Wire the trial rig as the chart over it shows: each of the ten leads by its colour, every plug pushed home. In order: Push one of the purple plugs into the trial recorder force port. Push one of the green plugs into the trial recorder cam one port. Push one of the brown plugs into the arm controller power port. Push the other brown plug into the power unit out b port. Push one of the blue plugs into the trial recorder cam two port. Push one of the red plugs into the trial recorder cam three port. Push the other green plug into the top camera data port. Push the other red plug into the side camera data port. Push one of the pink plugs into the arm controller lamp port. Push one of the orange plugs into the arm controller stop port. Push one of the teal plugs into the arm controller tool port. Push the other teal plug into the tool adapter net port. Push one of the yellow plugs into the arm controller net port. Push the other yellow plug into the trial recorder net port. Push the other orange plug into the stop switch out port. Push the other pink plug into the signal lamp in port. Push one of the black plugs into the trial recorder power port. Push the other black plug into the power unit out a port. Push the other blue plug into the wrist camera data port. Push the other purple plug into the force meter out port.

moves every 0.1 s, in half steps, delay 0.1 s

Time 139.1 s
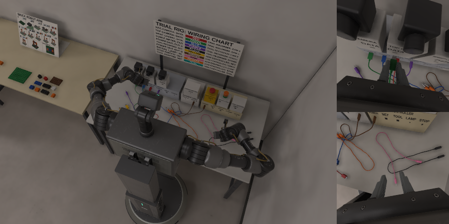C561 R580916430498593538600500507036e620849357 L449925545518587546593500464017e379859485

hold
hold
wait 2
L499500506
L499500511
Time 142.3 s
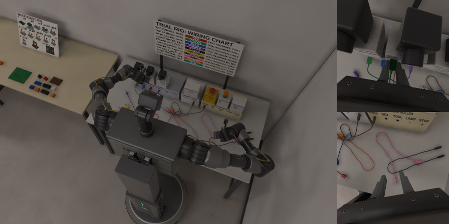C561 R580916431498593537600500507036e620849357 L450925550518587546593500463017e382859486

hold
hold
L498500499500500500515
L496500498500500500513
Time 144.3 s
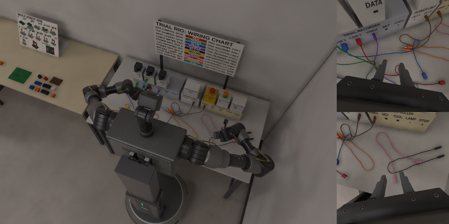C561 R580916430498593538600500507036e620849357 L464927503543586526551500414033e371863479

L545506409497542501500
L544506410497540501500
L543508412500540500500
L543510412500540500500
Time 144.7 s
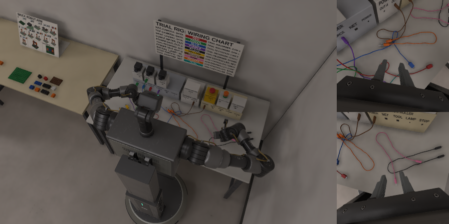C561 R580916430498593538600500507036e620849357 L475929482549587510520500402033e379868479

L541514413500540500500
L543518412500542500500
L542528411500542500500
L541540413498540499500
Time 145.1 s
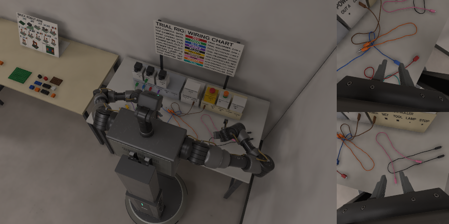C561 R580916430498593538600500507036e620849357 L482931466550587498494500400033e386872478

L538552414498540499500
L538558418500540500500
L533560422500540500500e558530482
L530558428500540500500
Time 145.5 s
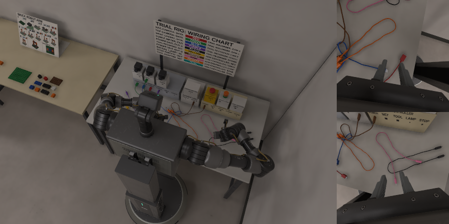C561 R580916430498593538600500507036e620849357 L490941449547587483466500406033e397880474

L523548444500534500500
L515540460500526500500
L507526479500514500500
hold
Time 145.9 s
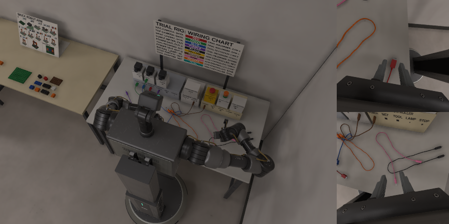C561 R580916430498593538600500507036e620849357 L495952437542587472444500417033e406884471

hold
L500500500
hold
hold
hold
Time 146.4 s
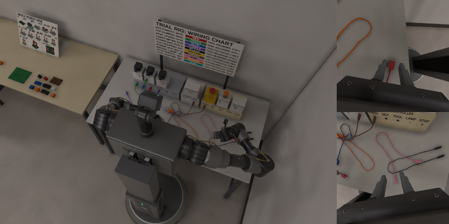C561 R580916430498593538600500507036e620849357 L496953435541587471443500418033e407885470

hold
L498524499500504500500
L498548499500508500500
L499550497
L500536500500504500500
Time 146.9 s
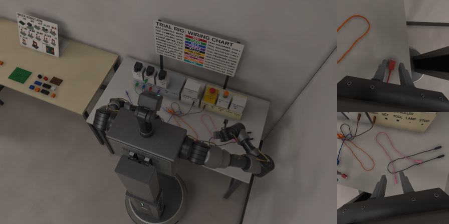C561 R580916430498593538600500507036e620849357 L496959435540587470440500420033e408887468

L498522499
L498512499
hold
hold
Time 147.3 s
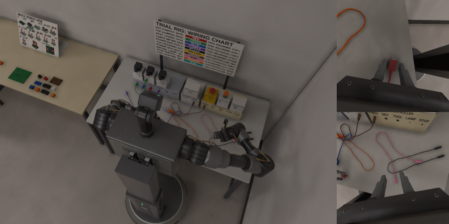C561 R580916430498593538600500507036e620849357 L496963435539587469439500421033e409888467

hold
L499500502500500500467
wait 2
L500500500
hold
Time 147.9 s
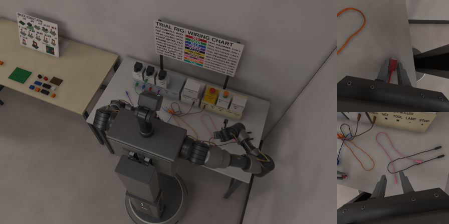C561 R580916430498593538600500507036e620849357 L495964435539587469439500421018e409888467

hold
L500488504500496500500
L496464511500490500500
L490438526500480500500
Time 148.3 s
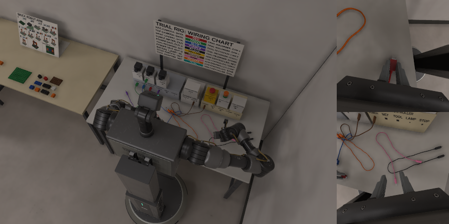C561 R580916430498593538600500507036e620849357 L495963435540587470440500420017e408887467

L484420541500470500500
L482408554500464500500
L480402562500462500500
L477400567500460500500e466450545
